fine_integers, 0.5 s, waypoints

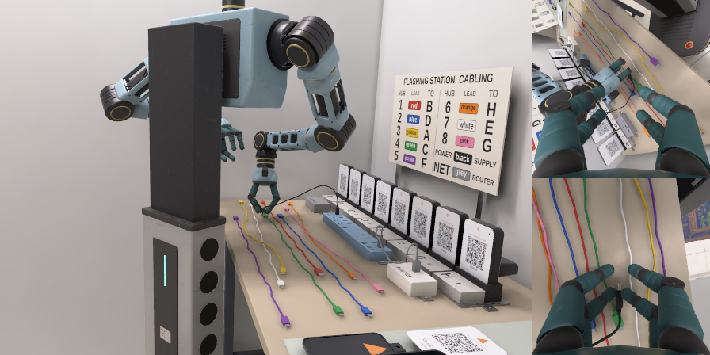R 244 53 47, -23 -19 -95, -68 73 2, 17, tips 19 -16 131, 19 17 131, -19 7 128, -19 -14 130. L 250 208 215, -1 -71 -71, 0 71 -71, 43, tips 19 30 131, 19 -30 131, -19 -30 131, -19 30 131. Base. Camera -780 -900 407, 72 67 -18, 68 -73 3
24399,5267,4706,10427,-26531,1286,1678,1855,-1647,13109,1857,1651,13076,-1857,724,12769,-1857,-1447,13047,25018,20765,21459,-40,-28971,12020,4349,1865,2990,13103,1857,-2980,13068,-1857,-2987,13086,-1857,2968,13091,0,0,0

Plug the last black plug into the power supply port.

29261,1338,8284,15836,-26532,-1127,1728,1855,-1662,13086,1857,1686,13087,-1857,-731,11999,-1857,156,12354,25129,20603,21515,-39,-28981,11998,4433,1865,3046,13106,1857,-3019,13073,-1857,-3026,13091,-1857,3052,13095,-15,3,2
